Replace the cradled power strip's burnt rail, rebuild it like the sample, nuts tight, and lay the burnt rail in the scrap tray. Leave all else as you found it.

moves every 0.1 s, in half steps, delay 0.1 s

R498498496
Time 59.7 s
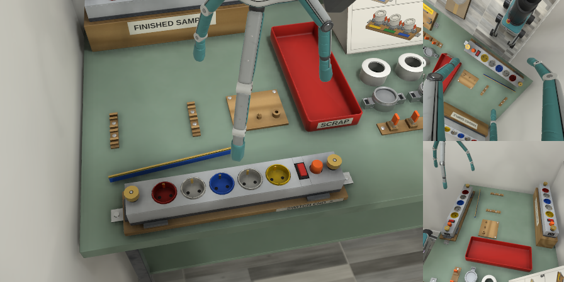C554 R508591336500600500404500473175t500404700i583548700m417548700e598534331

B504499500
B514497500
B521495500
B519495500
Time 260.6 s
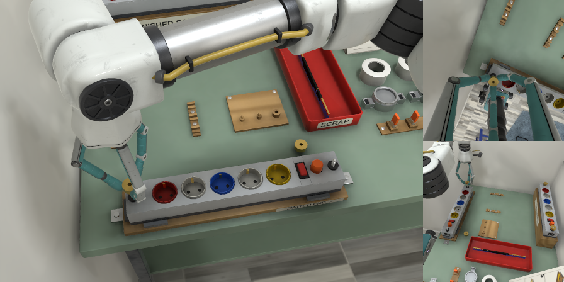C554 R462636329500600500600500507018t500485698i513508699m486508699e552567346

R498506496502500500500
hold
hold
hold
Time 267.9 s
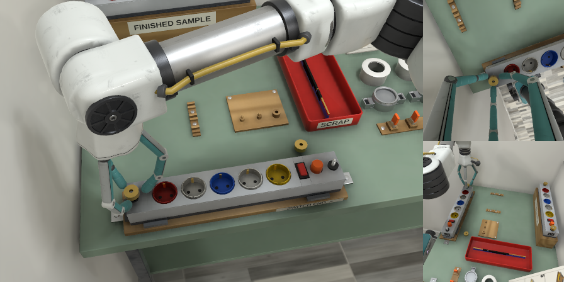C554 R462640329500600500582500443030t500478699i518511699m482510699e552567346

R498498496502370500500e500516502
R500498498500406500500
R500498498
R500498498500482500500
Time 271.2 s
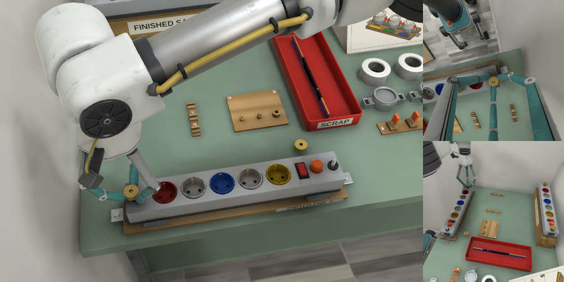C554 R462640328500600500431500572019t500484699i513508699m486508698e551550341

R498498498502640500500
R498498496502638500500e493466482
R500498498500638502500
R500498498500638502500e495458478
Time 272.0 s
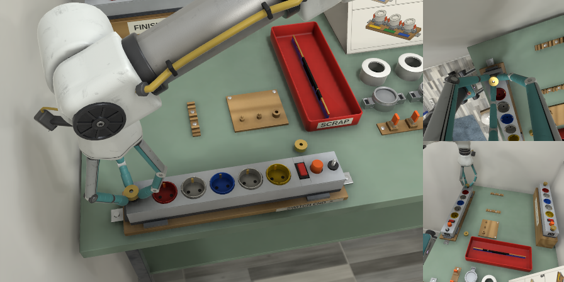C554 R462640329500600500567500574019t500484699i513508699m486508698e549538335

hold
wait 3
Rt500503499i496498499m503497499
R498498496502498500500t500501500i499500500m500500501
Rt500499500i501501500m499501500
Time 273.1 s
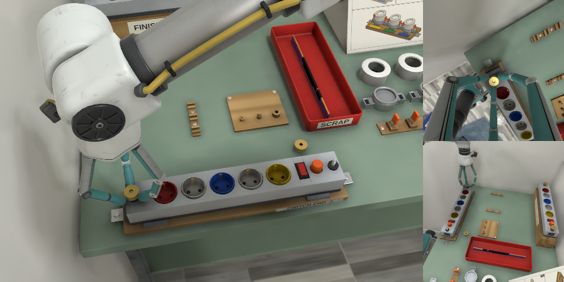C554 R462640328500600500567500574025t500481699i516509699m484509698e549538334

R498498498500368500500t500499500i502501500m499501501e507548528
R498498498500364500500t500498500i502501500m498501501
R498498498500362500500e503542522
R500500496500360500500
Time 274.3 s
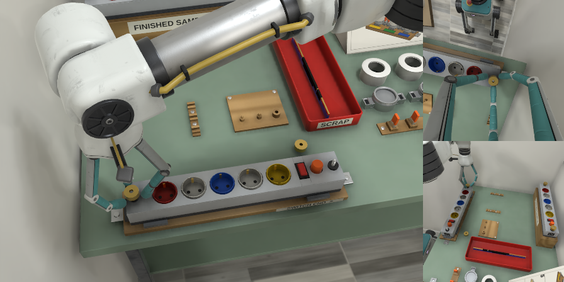C554 R462640328500600500400500501030t500478699i518510699m482510699e552556343

R498500498500360500500e500524506
R498498496500362500500
R498498496502362500500
R500498498502362500500e500526506
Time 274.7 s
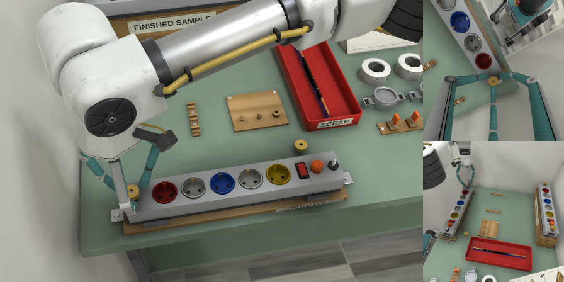C554 R462640328500600500431500427030t500478699i518510699m482510699e552560344

R500500496500360498500
R500498498500360498500e500520504
R498498498500360500500
R498498498500362500500
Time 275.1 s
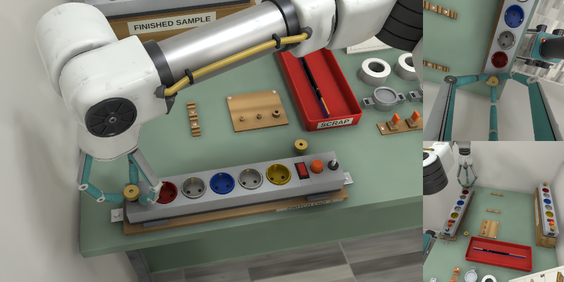C554 R462640328500600500516500401030t500478699i518510699m482510699e552565345

R498500498500362500500e498516502
R498498496500362500500
R498498496502360500500
R500498496500360500500
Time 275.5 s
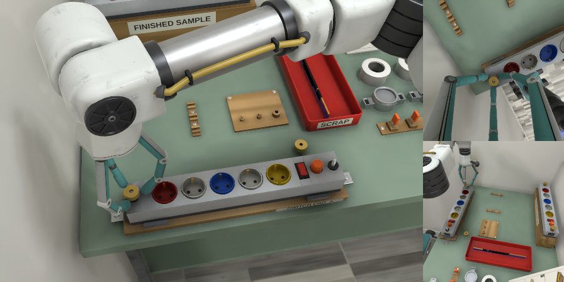C554 R462640329500600500576500435030t500478699i518510699m482510699e552567345

R500498498500368500500e500516502
R500498498500408500500
R500498498500450500500
hold
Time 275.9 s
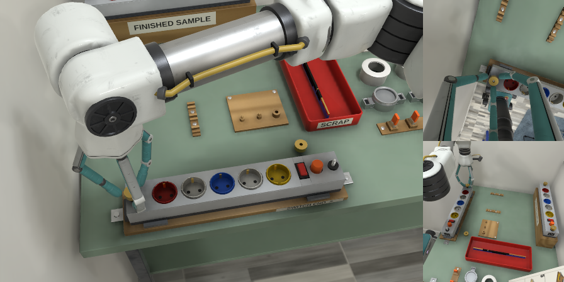C554 R462640328500600500600500508030t500478699i518510699m482510699e552570346

hold
hold
hold
Rt500504500i496498500m504498500
R498498498500498500500t500510500i492495500m509495500
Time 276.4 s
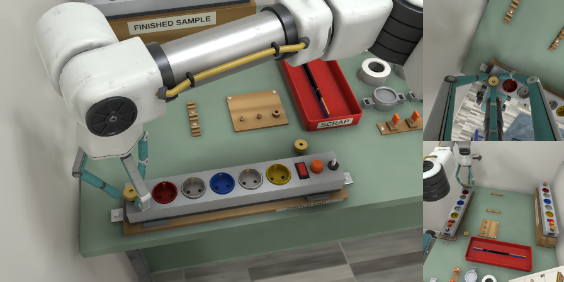C554 R462640328500600500599500512030t500478699i518510699m482510699e552570346

Rt500502500i496498499m504498499
R498498498502508500500t500505498i491495497m508495497
R498500498502548500500t500509496i487492494m514492494
R498498496502590500500t500509497m513493495
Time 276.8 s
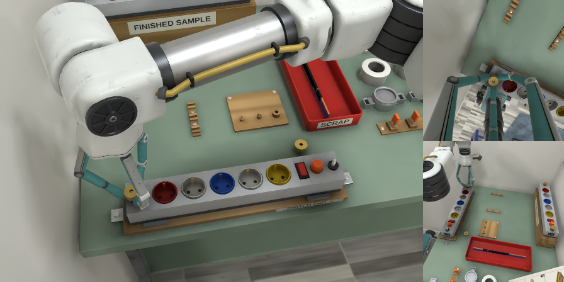C554 R462640328500600500600500510020t500484698i514508699m486508699e552570346

R498498498500622500500e500484498
R498498498500634500500t500506499i489495497m509494497
R500498498500638500500t500504499i490497497m507495498
R500498498500638500500
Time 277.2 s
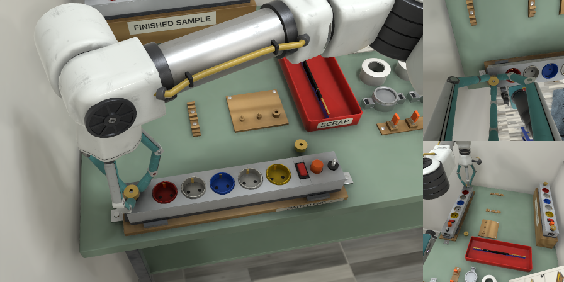C554 R462640328500600500583500445019t500484698i514507699m487508699e552568346

R500498498500638500500e502484498
R500498498500640500500
R498498498500640500500
R500498498500640500500e500478496
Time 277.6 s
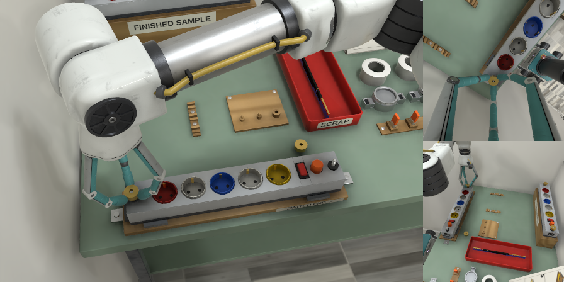C554 R462640328500600500517500401019t500484698i514507699m486508699e552565345

R500498498500638500500
R500498496502638500500
R500498496500640500500e498476494
R498498496500640500500
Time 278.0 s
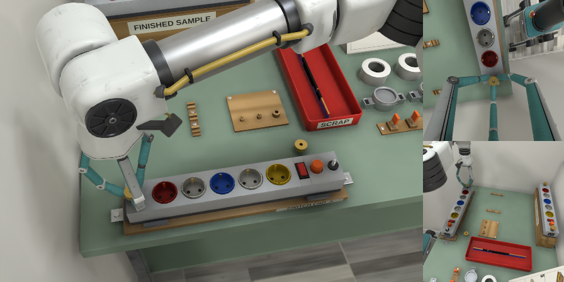C554 R462640329500600500440500420019t500484698i514508699m486508699e552562345

R498498498500640500500
R500498498500638500500e496476492
R500498498500638500500
R500498498500640500500
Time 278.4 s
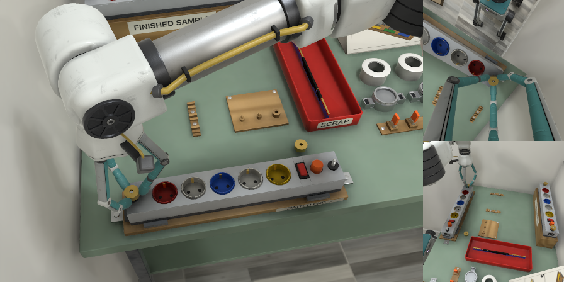C554 R462640328500600500400500499019t500484698i514508699m486508699e552556343

R498498498500640500500e495474490
R498498498500640500500
R498498496500638500500e495464486
R498498496500640500500
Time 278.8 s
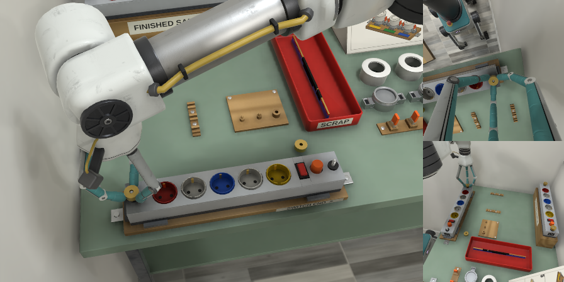C554 R462641328500600500431500572019t500484698i513507699m486508699e551551341

R498498498500640500500
R498498498502640500500e493464482
R498498498502638500500
R500498498502638500500e495458478
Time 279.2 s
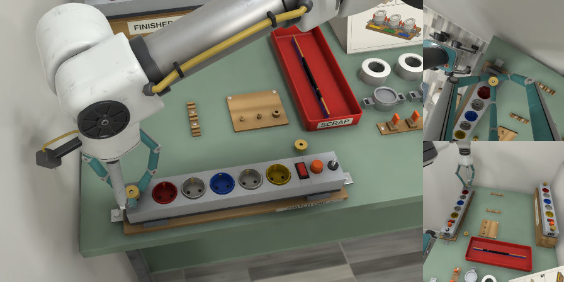C554 R462641328500600500495500600019t500484698i513507699m486508699e550546339

R500498498500638502500
R500498498500632502500i491498497m508495497
R498498498500594500500
R498498498500552500500e493484488
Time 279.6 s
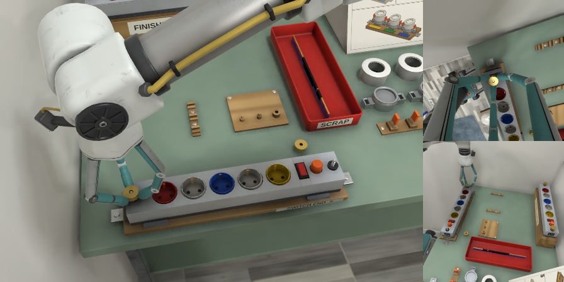C554 R462641328500600500567500574019t500484698i513508699m486508699e549539335

hold
hold
hold
Ri490496497m510495497
Rt500502499i495498498m505497498
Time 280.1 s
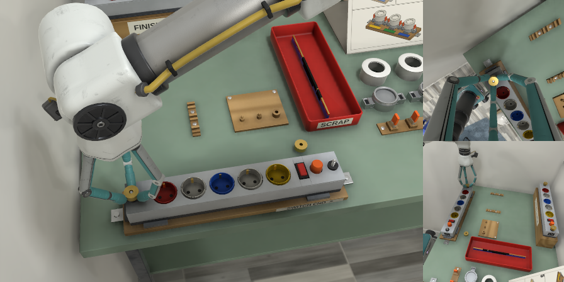C554 R462641328500600500577500564019t500484698i513508699m486508699e549537334

R498498498500498500500t500499500i500501500m500499500
Ri501501500m499500500
Rt500498500i501501500m499501500
R500498498502476500500t500498500i502501500m498501500
R500498496502434500500t500498500
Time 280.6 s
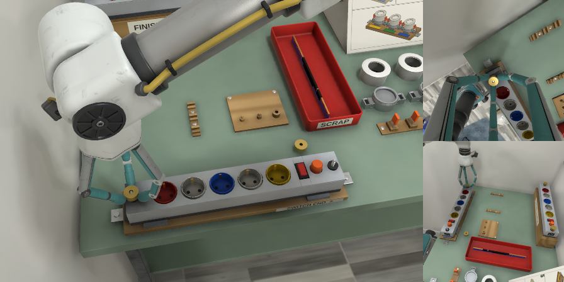C554 R462640329500600500576500565023t500482698i515509699m484509699e549537334

R500500496500394500500t500499500
R500500496500372498500i502501500m498501500e507542524
R500500498500364498500t500499501i502501500
R498498498500362500500t500498501i502501500m499501500
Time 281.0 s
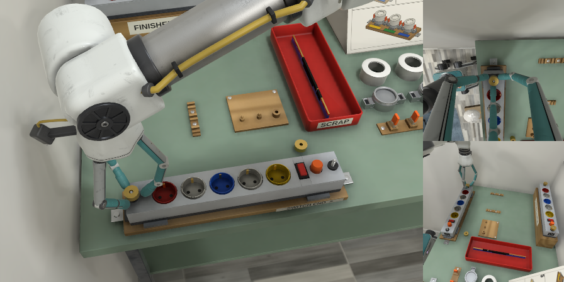C554 R462641328500600500527500596027t500481698i517510699m482510699e550542337

R498498498500360500500e509542522
R498498500500360500500m500501500
R500498498500360500500e503534514
R500500496500360500500
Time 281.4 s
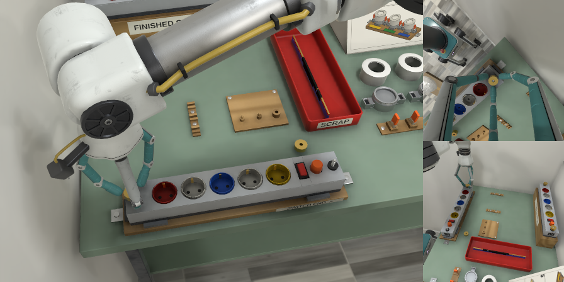C554 R462640329500600500448500585030t500479699i518511699m481511699e551549340

R500498498500362500500
R498498498500362500500e499534510
R498498496502362500500
R498498496502360500500
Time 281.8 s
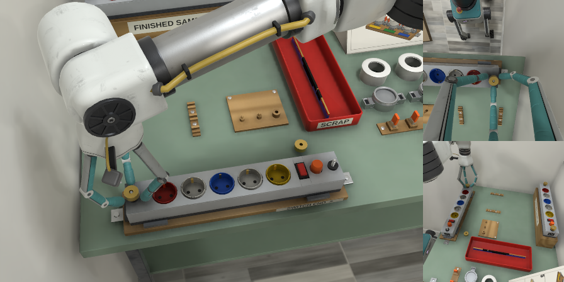C554 R462640329500600500402500521030t500479699i518511699m481511699e552555343

R500500496502360498500e500530508
R500500500500360498500
R498498498500360498500e500524506
R498498498500360500500
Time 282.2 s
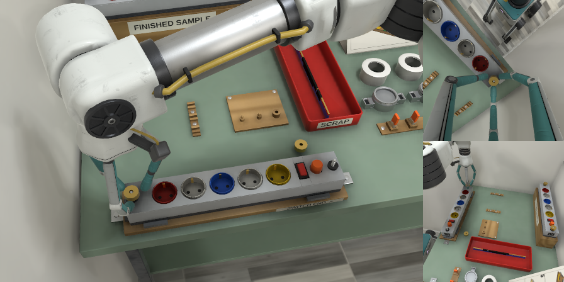C554 R462641328500600500418500443030t500479699i518511699m481511699e552560344

R498498498500362500500e498522504
R500500496500362500500
R500498496500362500500
R498498496500360500500e500520504
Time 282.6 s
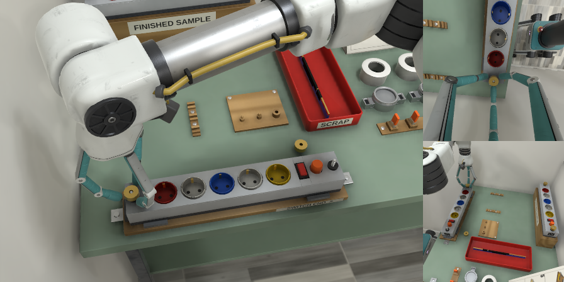C554 R462641328500600500485500401030t500479699i518511699m481511699e552563345

R498498498500360500500
R498498498502360500500
R500498496502360500500e498518502
R500498496500360500500
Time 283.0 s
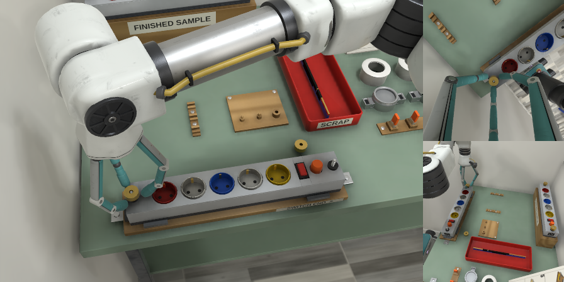C554 R462640328500600500562500422030t500479699i518511699m481511699e552567346

R500498498500362500500e500514502
R498500498500362500500
R498500498500386500500
R500500498500428500500
